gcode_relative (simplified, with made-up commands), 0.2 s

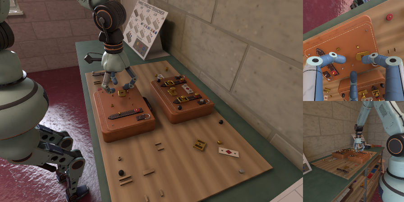R 273 -359 117, 0 0 -100, 95 32 1, 42, tips 0 -29 132, 25 15 133, -25 14 132. Base. Camera 2 -853 503, 52 58 -63, 76 -65 3

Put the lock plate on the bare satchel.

G91 G1 X9.1 Y5.9 Z-2.7 A-0.1 B0.1 C16.1 S41.8
